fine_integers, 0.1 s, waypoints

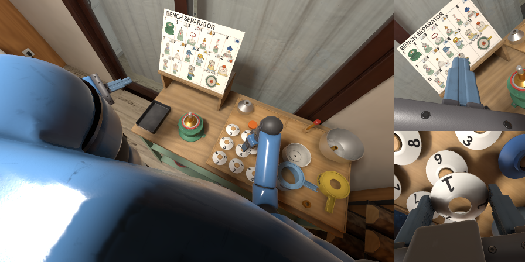R 457 -92 121, 3 0 -100, 70 -72 2, 77. L 323 410 453, 92 -33 -21, -39 -63 -67, 0. Base. Camera 86 28 852, 40 20 -90, 45 -89 0
45668,-9177,12092,29052,11800,413,7718,32300,41022,45299,-19258,11939,-17837,0,0,0,0

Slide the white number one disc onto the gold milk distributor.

45948,202,15561,29055,11958,75,7332,32271,41011,45340,-19257,11942,-17838,18,-31,8,0
